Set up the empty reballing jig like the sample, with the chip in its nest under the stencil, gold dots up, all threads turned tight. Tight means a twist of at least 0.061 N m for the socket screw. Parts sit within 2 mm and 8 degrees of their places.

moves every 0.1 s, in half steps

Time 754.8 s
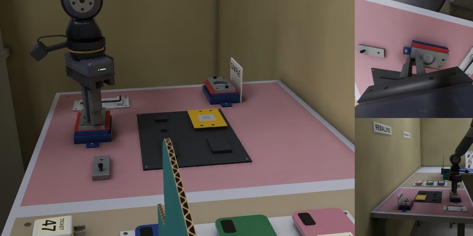C522 R457581450501600501435500576013e417449441

R500500500499384498500
R500498500500380500500
R499498498500384500500
R499500498500384500500
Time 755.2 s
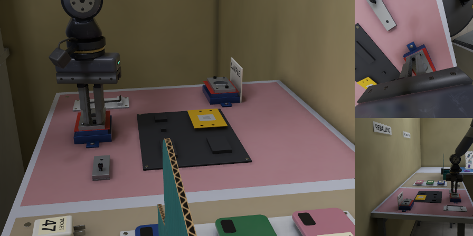C522 R457581450501600501400501508013e416449441

R499500498499380498500
R500500500499382498500
R500498500500382500500
R500500500500398500487
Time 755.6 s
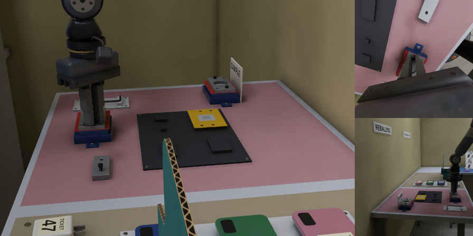C522 R457581450501600501439501421013e417449441

R499500498500482500500
R499500498500570500500
R499498498500610500500
R499498498500618500500
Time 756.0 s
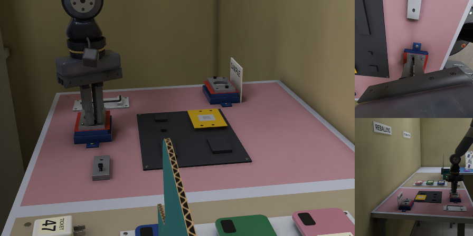C522 R457581451501600501409501459007e417449441

R498498497500618500500
R498498497501618502500
R498498497501620502500
R498498497500618500500
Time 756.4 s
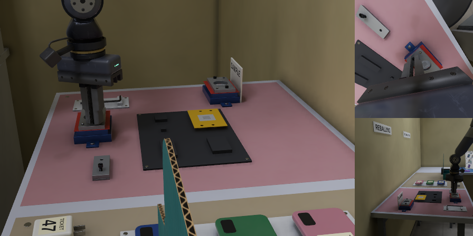C522 R458581450501600501411501545007e417449441

R498498497500618500500
R496498498501618502500
R496498498501618502500
R496498498500620503500
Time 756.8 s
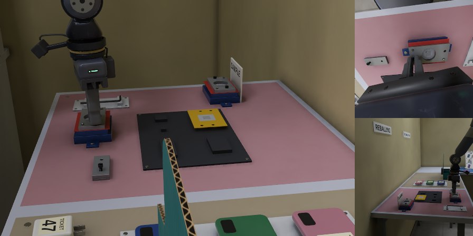C522 R458581450502600501480499598007e417449441

R496498498501618502500
R496498498501618502500
R496498498501618502500
R496498498501618502500
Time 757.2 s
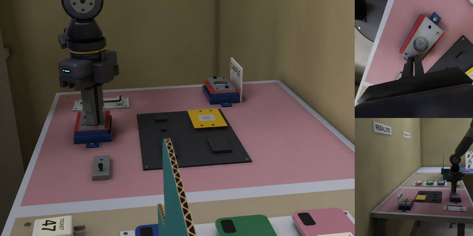C522 R458581450501600501563498577007e417449441

R497498500501618502500
R497498500501620502500
R497498500500618500500
R497498500500618500500
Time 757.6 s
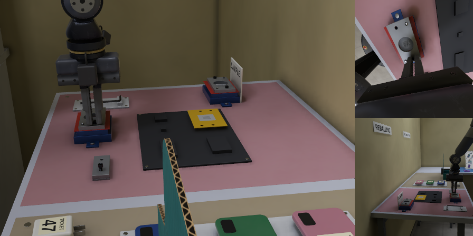C522 R457581450501600501600499499007e417449441

R497498500501618502500
R497498500501620502500
R497498500501620502500
R497498500500608500500
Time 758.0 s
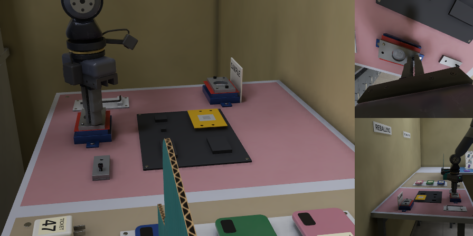C522 R457581450501600501561500421007e417449441

R498498501500568500500
hold
hold
hold
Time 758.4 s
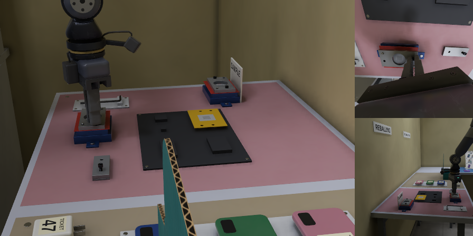C522 R457581450501600501544500410007e417449441

R499498498500450500510
R499498498500400500506
R500498500500382500500
R500498500500382500500
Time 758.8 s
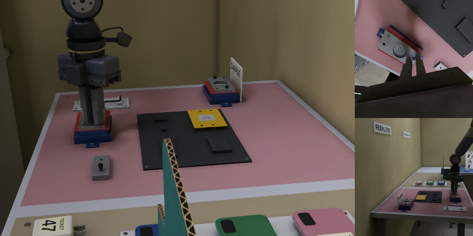C522 R457581450501600501592499460013e417449441

R500500500500382500500
R499500498500382500500
R499500498500382500500
R500498500500384500500
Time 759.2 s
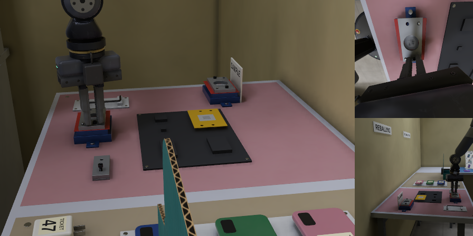C522 R457581450501600501588499547013e417449441

R500498500500384500500
R499500498500380500500
R499500498500384500500
R500500500500382500500
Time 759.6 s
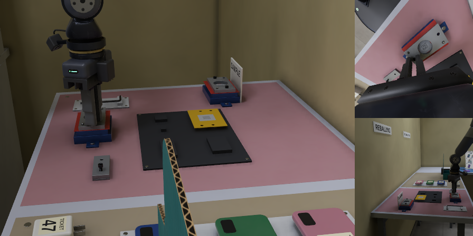C522 R457581450501600501519499598013e417449441

R500498500500382500500
R499498498500382500500
R499500498502382499500
R499500498500384500500
